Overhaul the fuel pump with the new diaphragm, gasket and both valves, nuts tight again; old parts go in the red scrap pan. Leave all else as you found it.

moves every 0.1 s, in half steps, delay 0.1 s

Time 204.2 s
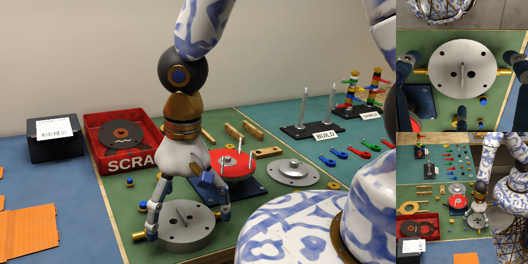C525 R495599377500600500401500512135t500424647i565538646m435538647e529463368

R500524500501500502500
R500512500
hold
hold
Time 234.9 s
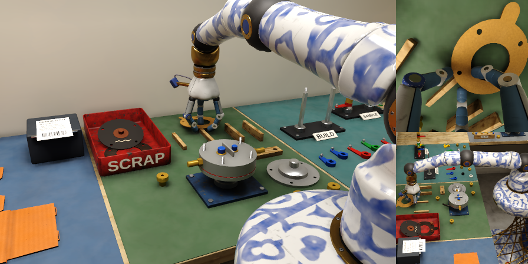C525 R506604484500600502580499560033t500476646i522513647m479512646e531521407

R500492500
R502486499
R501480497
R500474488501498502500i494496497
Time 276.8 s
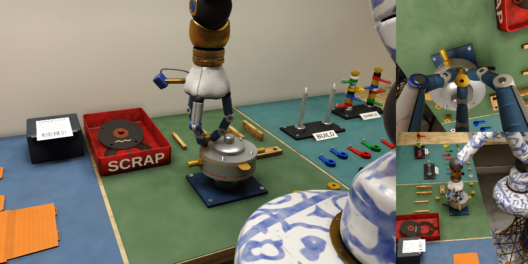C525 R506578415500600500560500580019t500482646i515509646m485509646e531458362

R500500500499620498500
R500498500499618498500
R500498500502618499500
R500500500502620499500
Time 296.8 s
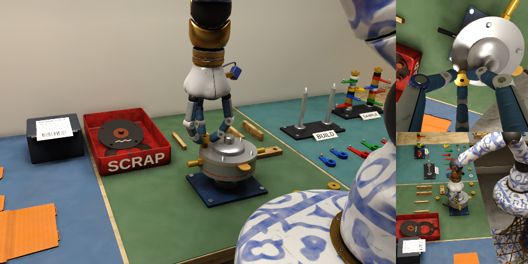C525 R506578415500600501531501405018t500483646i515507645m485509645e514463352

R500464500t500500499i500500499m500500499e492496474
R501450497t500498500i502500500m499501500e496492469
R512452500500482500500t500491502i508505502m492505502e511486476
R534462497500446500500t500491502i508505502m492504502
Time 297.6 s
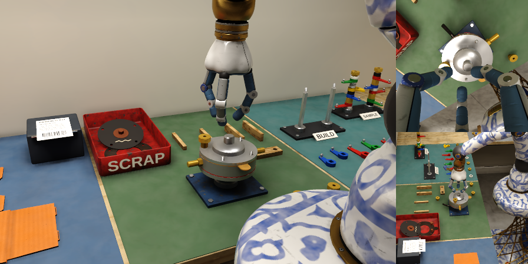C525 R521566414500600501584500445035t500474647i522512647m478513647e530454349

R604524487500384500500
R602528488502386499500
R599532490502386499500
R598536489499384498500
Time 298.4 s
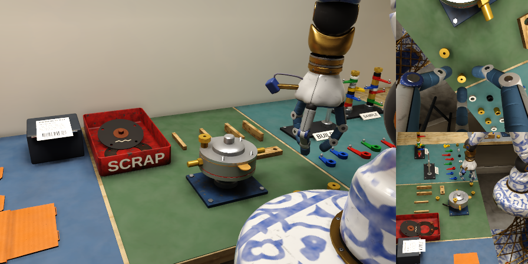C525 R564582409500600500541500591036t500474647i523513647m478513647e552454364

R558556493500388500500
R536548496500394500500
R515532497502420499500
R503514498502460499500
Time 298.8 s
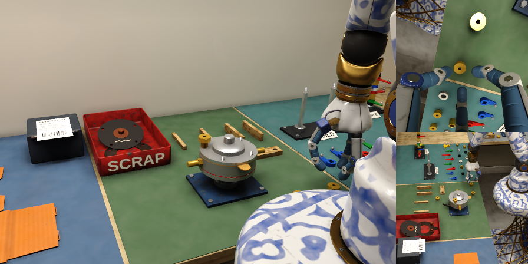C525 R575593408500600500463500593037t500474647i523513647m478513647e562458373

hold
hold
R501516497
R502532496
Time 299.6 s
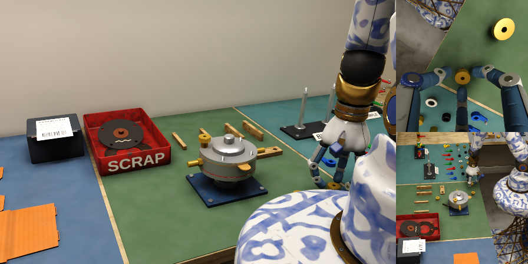C525 R575601407500600500454500589037t500474647i523513647m478513647e565462379

hold
hold
Rt500503500i498499500m503498500
Rt500509500i493496500m508495500
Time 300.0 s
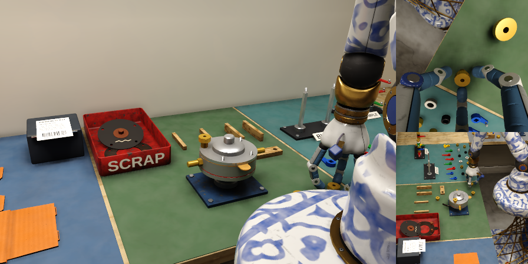C525 R575601407500600501454500589036t500474647i523513647m478513647e565462379

Rt500502499i498499499m503498499
Rt500506498i492496497m507496497
Rt500504500i497498500m503498500
Rt500503501
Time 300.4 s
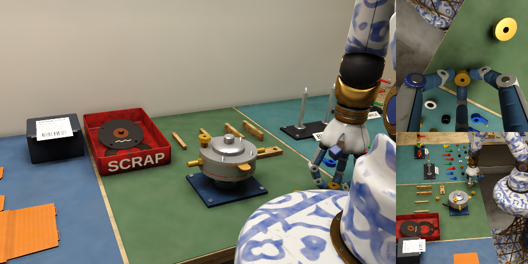C525 R575601407500600501454500589022t500481646i517510645m484509646e565462379

Rt500499500i500499500m501500500
Rt500503498i494497497m507496496
Rt500507496i489494494m511494493
Rt500509495i488494493m511493493
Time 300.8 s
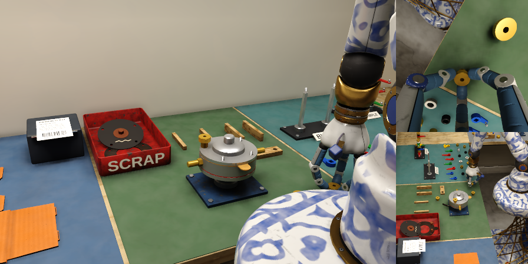C525 R575601407500600501454500589020t500481646i516509646m485509645e565462379

R500496500t500508496i489495494m510494494
R500482500
R498466501499492498500
R493458500499460498500
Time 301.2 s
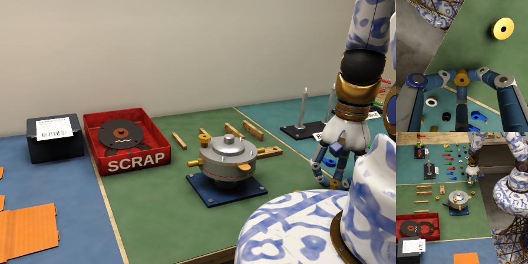C525 R575598407500600500452500588019t500482645i516509645m485508645e563460376

R484458501500424500500
R471456500500398500500
R458454501500388500500
R448454501500386500500
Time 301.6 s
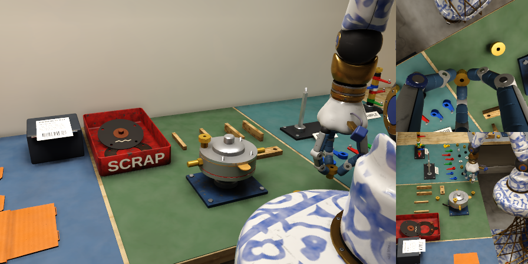C525 R570589407501600501411500546019t500482645i516509645m485508645e564456369

R443456501498386501500
R440458503498386501500
R437460503500386500500
R436462501500386500500
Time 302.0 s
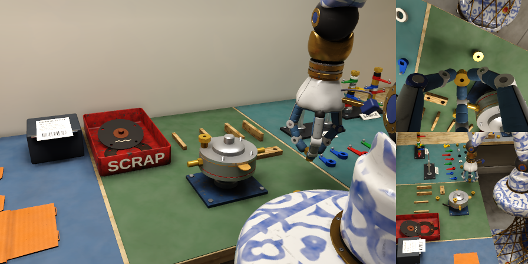C525 R555579408501600501412501453019t500482645i516509645m485508645e562451358

R435466499498386501500
R435470502498386501500
R433472503499384503500
R433478500499386503500
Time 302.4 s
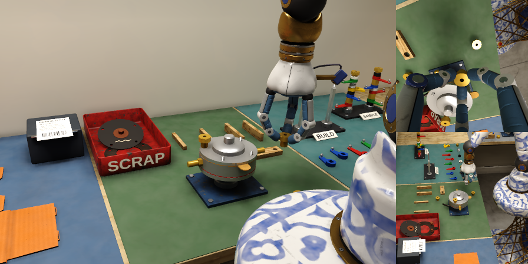C525 R541572408500600500479500402019t500482645i516509645m485508645e561450355

R439484502501388502500
R452500500500400500500e510508522
R467514500498414501500e545520547
R482518502498440501500e559524550
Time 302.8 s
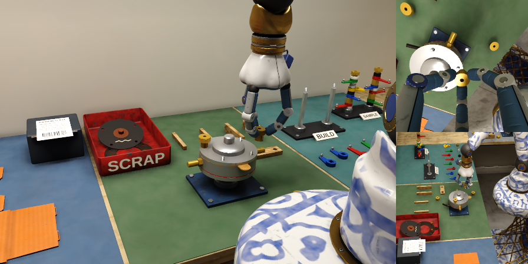C525 R531571407500600500545500411019t500482645i516509645m485508645e561450357

R492516503501474502500e539518534
R497512499e515508516
hold
hold
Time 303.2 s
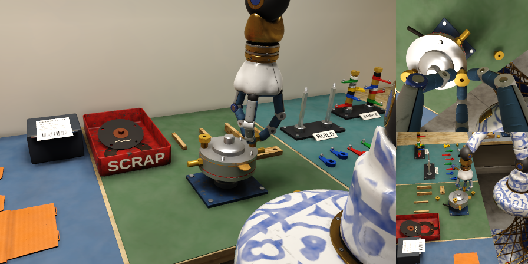C525 R529574408500600500561501421019t500482645i516509645m485508645e569454365

hold
hold
R499502498
R499504498
R499506498e511506510
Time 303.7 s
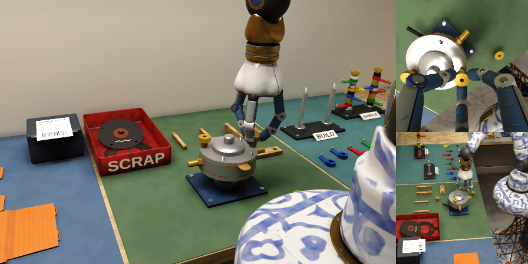C525 R529574408500600501561501421019t500482645i516509645m485508645e569454365

R500506500e515508512
R500508500e512508511
R499508498e510508512
R500510500e509508513
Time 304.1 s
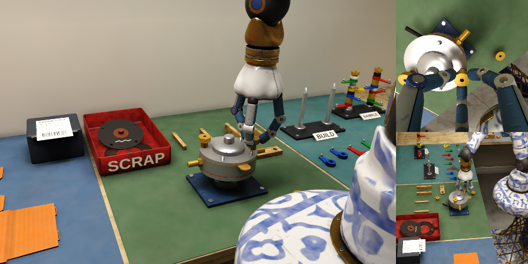C525 R529576408500600500561501421019t500482645i516509645m485508645e572456368

R501510502e509508513
R500508500
hold
R500498500
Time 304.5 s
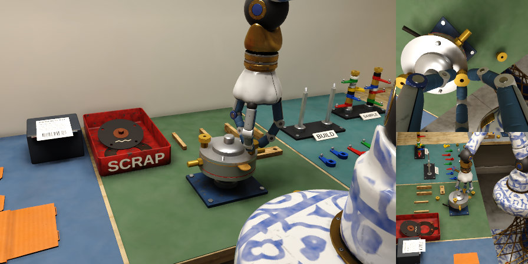C525 R529578408499600500561501421019t500482645i516509645m485508645e573457370

hold
R500500500
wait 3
R501500502500524500500t500509496i487495494m512493494
R501502502500550500500t500511495i484493492m514492492
R501502502500580500500m515491492
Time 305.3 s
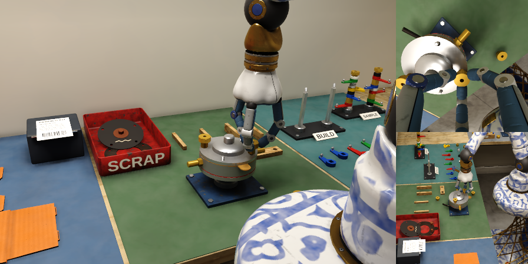C525 R529578408499600500551501414019t500482645i515509645m485508645e572457369

R501500502500606500500t500511495
R500500500500616500500
R500500500500618500500
R500500500500618500500
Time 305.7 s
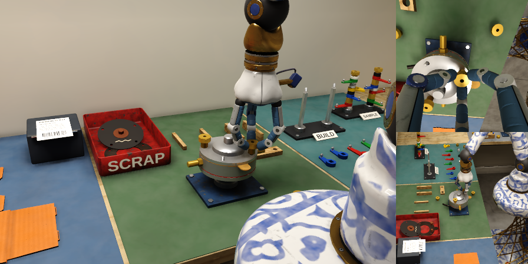C525 R529578408499600500487500401019t500482645i515509645m485508645e566455367

R500500500500618500500
R500502500500616500500
R501500502500618500500
R500500500499618498500
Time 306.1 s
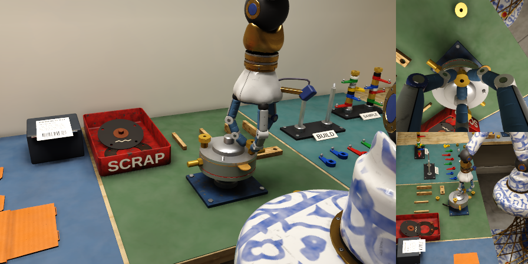C525 R529578408499600501410500457019t500482645i515509645m485508645e559453363

R500502500499618498500
R500500500500616500500
R500500500500616500500
R500502500500618500500
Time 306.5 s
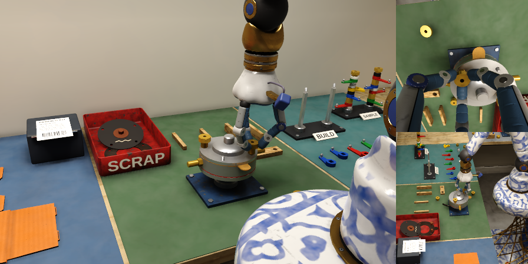C525 R529578408500600500405500532019t500482645i515509645m485509645e556453362

R500500500500618500500
R500500500500618500500
R500502500500616500500
R500500500500618500500
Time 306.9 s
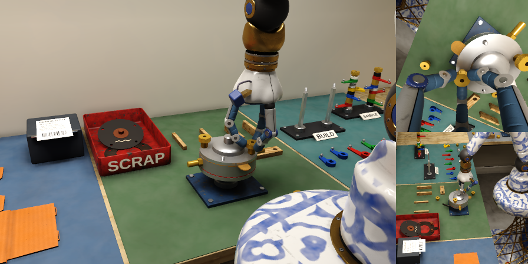C525 R529578408500600500475500597019t500482645i515509645m485508645e551452360

R500500500500618500500
R500502500500618500500
R500500500500616500500
R500500500500618500500
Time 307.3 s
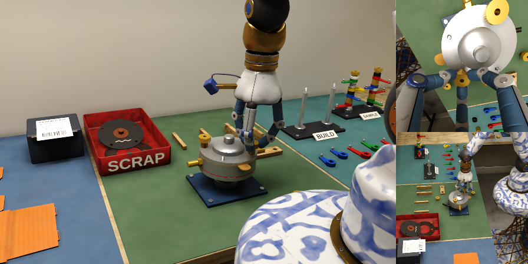C525 R529578408500600500559500581019t500482645i515509645m485508645e547452359

R500500500500618500500
R498500501500616500500
R498502501499618498500
R500500500499618498500
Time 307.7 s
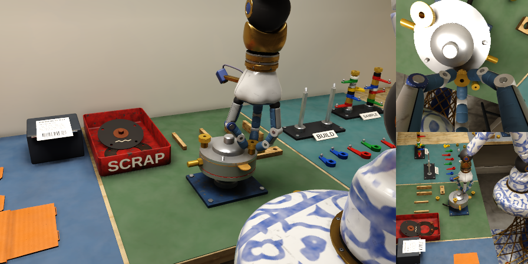C525 R529578408499600500600501506019t500482645i515509645m485509645e543453357

R500500500502618499500
R500500500502616499500
R501500502500616500500
R500502500500618500500
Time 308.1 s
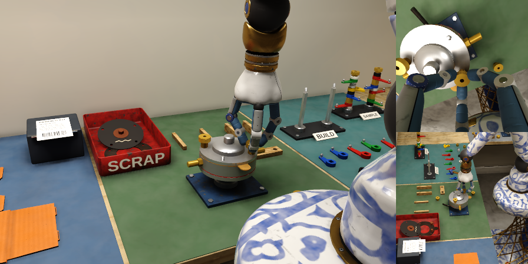C525 R529578408500600501568501427019t500482645i515509645m485509645e538453355

R500502500500610500500e454510485
R501500502500568500500
Rm516490491
R501500502500504500500
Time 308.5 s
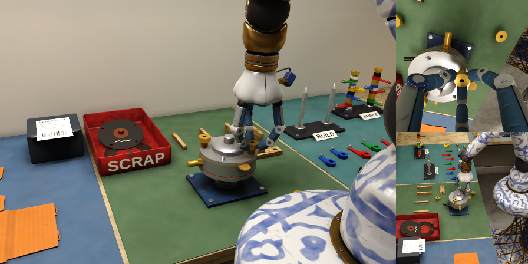C525 R529578408500600501512501401019t500482645i515509645m485509645e533454353

hold
hold
R500500500500492500500t500508497i488494494m512492494e492502498
R500498500500484500500t500503499i496498498m504497498e491502497
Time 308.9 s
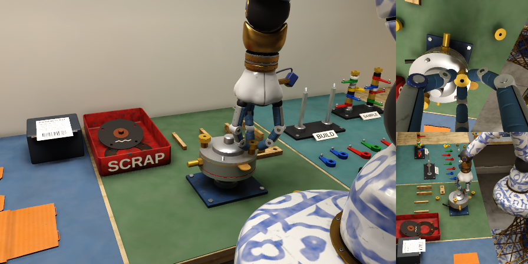C525 R529578408500600501510501400019t500483645i515509645m485508645e532454353

R500498500500472500500t500499500i501500500m500501500
R501498502500456500500i501500500m499501500
R500498500500426500500t500499500i501500500m499501500
R500498500500398500500
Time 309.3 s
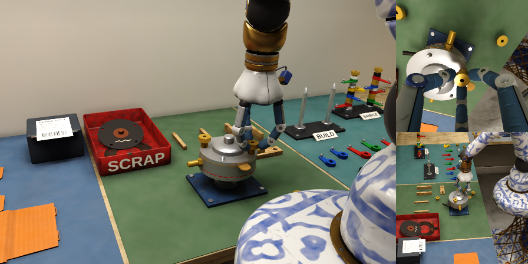C525 R529578408500600501537501407023t500481645i516511645m482509646e533454353

R500498500500384500500
R500498500500382500500
R500498500500384500500t500500499
R500500500500384500500
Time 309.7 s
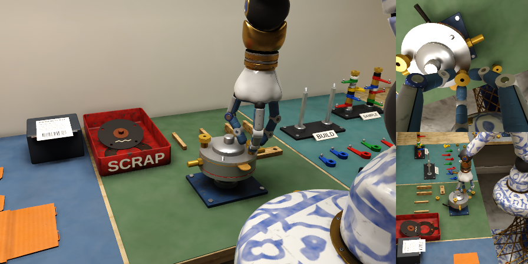C525 R529577408500600500595500467024t500480646i517510645m482509646e538453355

R500500500500384500500
R500500500500384500500m501500499
R500500500500382500500
R500500500498382501500
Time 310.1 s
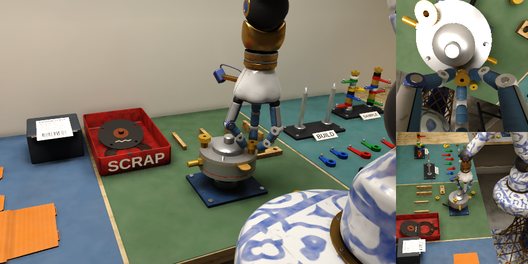C525 R529577408501600501585499552024t500480645i517510645m482509646e542452357

R500498500498384501500
R500498500500384500500
R502500499500384500500
R500500500498382501500
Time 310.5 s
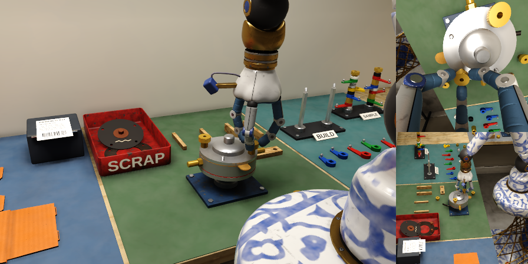C525 R529577408500600500525499597024t500480645i517510645m483509645e545452358

R501500502498382501500
R500500500500384500500
R500500500500384500500
R500500500500382500500
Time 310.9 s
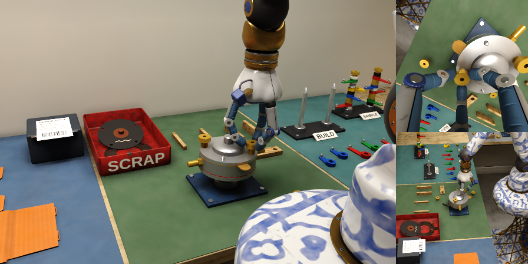C525 R529577408500600500433500574024t500480645i517510645m483510645e550452359

R500500500500382500500
R500500500500382500500
R500500500500384500500
R500500500500384500500
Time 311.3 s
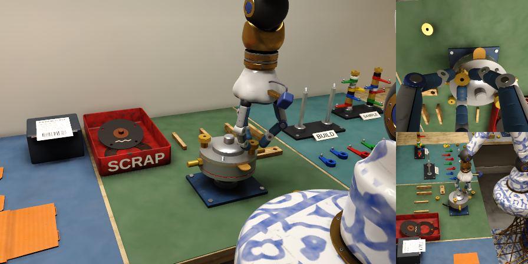C525 R529577408500600501400500506024t500480645i517510645m483510645e552452360

R502500499500382500500
R502500499500382500500
R500500500500384500500e527504511
R500498500500382500500
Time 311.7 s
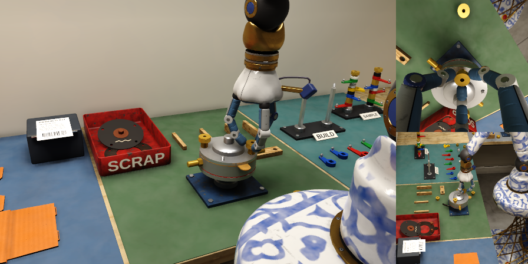C525 R529577408500600501432500427024t500480645i517511645m483509645e556452362

R500498500500382500500
R500500500500384500500
R500502500500384500500
R502502499500392500500e545512521
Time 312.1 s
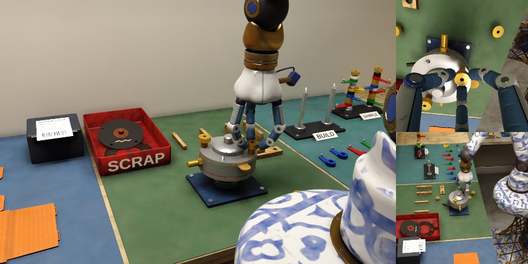C525 R529577408500600501524501403024t500480645i517510645m483510645e563454365

R502500499500432500500
R501500502500476500500
Rt500501500
hold
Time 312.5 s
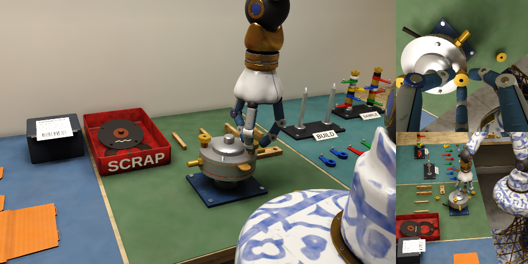C525 R529578408500600501561501421024t500480645i517510645m483510645e568455367

Rt500498502i500500501m500500501
R500500500499504503500t500501502i498498501m502499501
R500502500498508501500t500497501e509504503
R500502500500512500500i497498500m503498500e510506505
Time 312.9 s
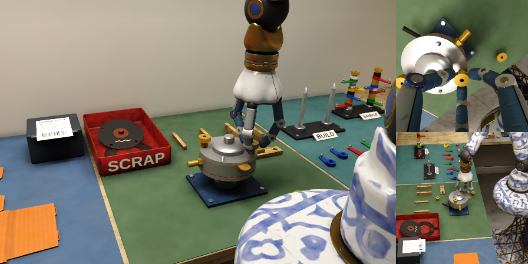C525 R529578408499600500560501420023t500480646i517510646m483509646e569456368

R500500500500514500500t500505498i495497497m505497497
R500500500500516500500t500512496i488493493m512493493
R498500501500524500500t500516493i482490489m518490489
R500500500500560500500t500513494
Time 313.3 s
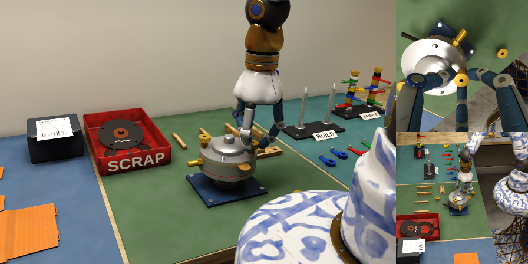C525 R529578408499600500550501414019t500482645i515508646m485509646e569456368

R500500500500598500500
R500498500500614500500
R500498500500618500500
R500498500500618500500i483492490
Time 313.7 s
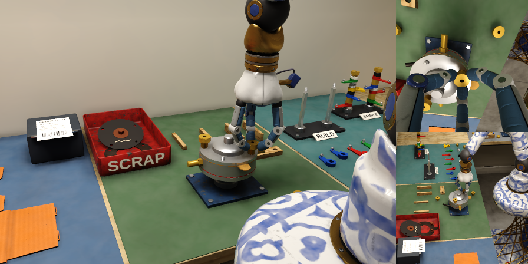C525 R529578408499600500481500402019t500482645i515508645m485509645e563454365

R500498500500620500500
R501498502499618498500
R501498502499618498500
R500498500500618500500
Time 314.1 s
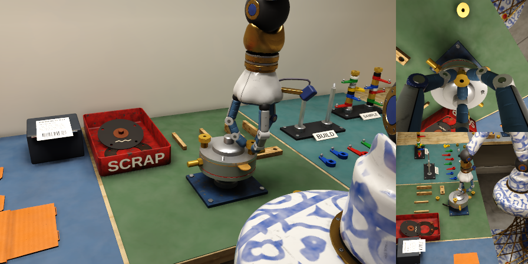C525 R529578408500600500417500444019t500483645i515508645m486509645e559453363

R500498500500620500500
R500498500500618500500
R500498500500618500500
R500500500500618500500
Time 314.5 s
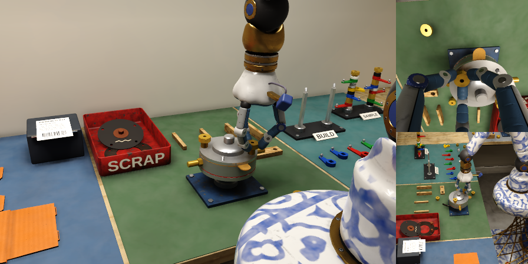C525 R529578408500600500408500539019t500482645i515508645m486509645e553452361

R501500502500620500500
R500498500500620500500
R500498500500618500500
R500498500500618500500i482493490m515489490
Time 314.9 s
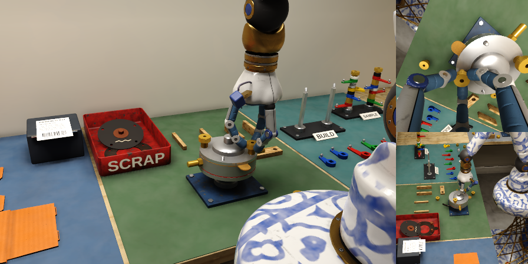C525 R529578408500600500463500593019t500482645i515508645m486509645e550452360

R500498500500618500500
R500498500500618500500
R500498500500618500500
R502500499500620500500
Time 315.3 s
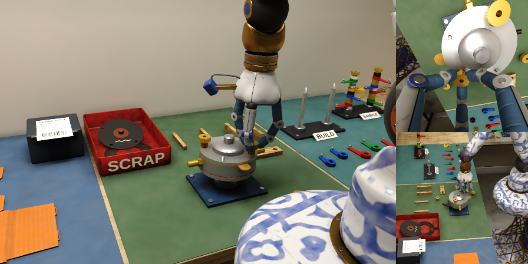C525 R529578408500600500558500582017t500483645i513509645m485508645e545452358

R502500499500618500500i485492492m517491491
R502498499500618500500
R499500498500618500500
R500500500499620498500
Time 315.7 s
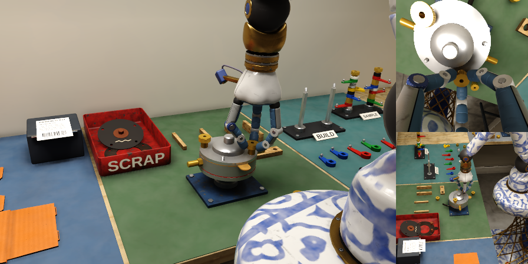C525 R529578408500600500598500518018t500482645i514509645m485509645e543453357

R500500500499618498500
R500500500500618500500
R500500500502618499500
R500500500500620500500
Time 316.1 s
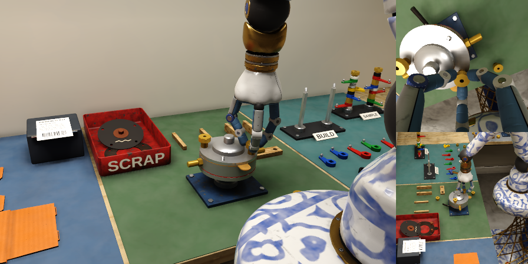C525 R529578408500600500568501426019t500483645i514509645m485509645e537453355

R499500498500610500500e449512483
R500500500500568500500
R498500501502524499500
Ri482492490
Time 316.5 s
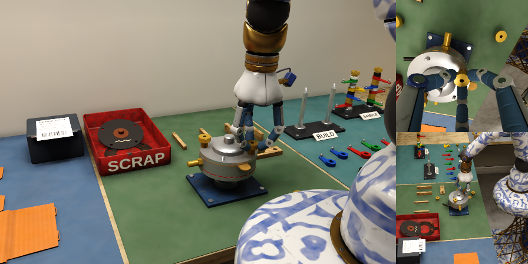C525 R529578408500600501510501401018t500482645i515509646m486509645e530455352

hold
Rt500509496i487493493m512492493
R500498500500494500500t500503499i495498498m504497498
R500496500499486498500t500499500i501500500m499500500e492502495
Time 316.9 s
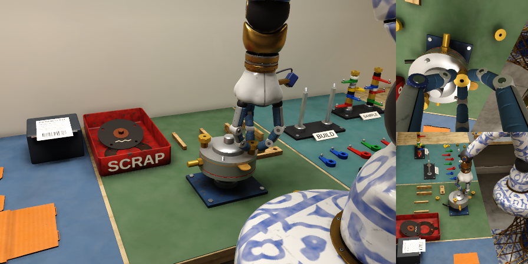C525 R529578408500600501511501401019t500482645i515509646m485509646e530455352

R498498501497472499500t500499500m499501500e491504497
R498498501500454500500t500498500i502501500m499501500
R500496500501424502500m499501500
R502496499500398500500
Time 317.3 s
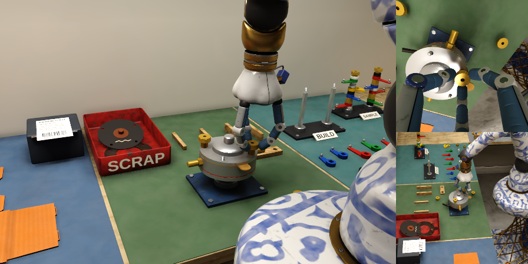C525 R529577408500600501546501411024t500480646i517511646m483510646e531455352

R501498502500386500500i500499499
R500500500500382500500t500499500i502500500m499501500
R500500500500384500500m499501500
R500498500500384500500t500499500m499501500
